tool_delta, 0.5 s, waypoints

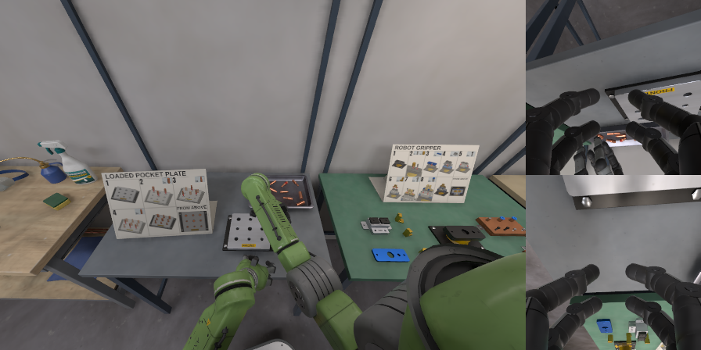R 89 664 405, 44 90 -3, 5 0 100, 24, tips 18 -20 147, 18 20 146, -18 20 146, -18 -20 146. L -9 664 251, 21 82 53, -93 0 36, 27, tips 18 21 147, 18 -21 147, -18 -21 147, -18 21 147. Base. Camera 781, 0 68 73, 100 0 0

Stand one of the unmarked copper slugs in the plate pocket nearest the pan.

R500499500500500500501t500500500i500500500m500500500r500500500 L500499499500500500499t500499500i500500500m500500500r500500500 B599549490
